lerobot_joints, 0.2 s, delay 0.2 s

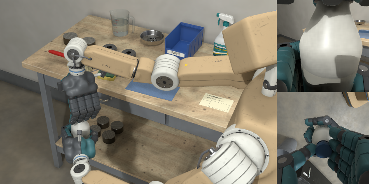R joints 76 1 35 -161 105 53, 690 -34 253, -2 9 -100, -85 52 7, 26, tips 0 -28 179, 43 24 183, 14 24 183, -14 24 183, -43 24 183. L joints 34 -2 46 98 -41 -16, 728 -54 126, 63 -77 -8, -78 -63 -5, 7, tips 0 33 183, 43 1 169, 14 1 169, -14 1 169, -43 1 169. Torso joints 684. Camera -81 918 1244, 38 -71 -60, -88 -47 -1
{"right_j1.pos": 75.7, "right_j2.pos": 1.2, "right_j3.pos": 35.2, "right_j4.pos": -161.3, "right_j5.pos": 105.1, "right_j6.pos": 52.5, "right_grip.pos": 17, "right_thumb_x.pos": 0.0, "right_thumb_y.pos": -27.9, "right_thumb_z.pos": 179.3, "right_index_x.pos": 42.7, "right_index_y.pos": 24.3, "right_index_z.pos": 183.1, "right_middle_x.pos": 14.2, "right_middle_y.pos": 24.3, "right_middle_z.pos": 183.2, "right_ring_x.pos": -14.2, "right_ring_y.pos": 24.3, "right_ring_z.pos": 183.2, "right_little_x.pos": -42.7, "right_little_y.pos": 24.2, "right_little_z.pos": 183.1, "left_j1.pos": 34.0, "left_j2.pos": -2.0, "left_j3.pos": 46.3, "left_j4.pos": 98.0, "left_j5.pos": -40.7, "left_j6.pos": -16.1, "left_grip.pos": 4, "left_thumb_x.pos": 0.0, "left_thumb_y.pos": 33.4, "left_thumb_z.pos": 182.6, "left_index_x.pos": 42.7, "left_index_y.pos": 0.7, "left_index_z.pos": 169.4, "left_middle_x.pos": 14.2, "left_middle_y.pos": 0.7, "left_middle_z.pos": 169.3, "left_ring_x.pos": -14.2, "left_ring_y.pos": 0.7, "left_ring_z.pos": 169.4, "left_little_x.pos": -42.7, "left_little_y.pos": 0.7, "left_little_z.pos": 169.4, "t1.pos": 683.7}

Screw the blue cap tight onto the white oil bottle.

{"right_j1.pos": 75.6, "right_j2.pos": 1.3, "right_j3.pos": 35.2, "right_j4.pos": -160.9, "right_j5.pos": 105.0, "right_j6.pos": 96.9, "right_grip.pos": 8, "right_thumb_x.pos": 0.0, "right_thumb_y.pos": -9.9, "right_thumb_z.pos": 173.1, "right_index_x.pos": 42.7, "right_index_y.pos": 17.0, "right_index_z.pos": 180.5, "right_middle_x.pos": 14.2, "right_middle_y.pos": 16.0, "right_middle_z.pos": 180.5, "right_ring_x.pos": -14.2, "right_ring_y.pos": 16.0, "right_ring_z.pos": 180.5, "right_little_x.pos": -42.7, "right_little_y.pos": 17.0, "right_little_z.pos": 180.5, "left_j1.pos": 34.1, "left_j2.pos": -1.9, "left_j3.pos": 46.7, "left_j4.pos": 96.4, "left_j5.pos": -40.6, "left_j6.pos": -14.3, "left_grip.pos": 0, "left_thumb_x.pos": 0.0, "left_thumb_y.pos": 27.9, "left_thumb_z.pos": 182.3, "left_index_x.pos": 42.7, "left_index_y.pos": 7.5, "left_index_z.pos": 164.9, "left_middle_x.pos": 14.2, "left_middle_y.pos": 7.5, "left_middle_z.pos": 164.9, "left_ring_x.pos": -14.2, "left_ring_y.pos": 7.5, "left_ring_z.pos": 164.9, "left_little_x.pos": -42.7, "left_little_y.pos": 7.5, "left_little_z.pos": 164.9, "t1.pos": 683.8}
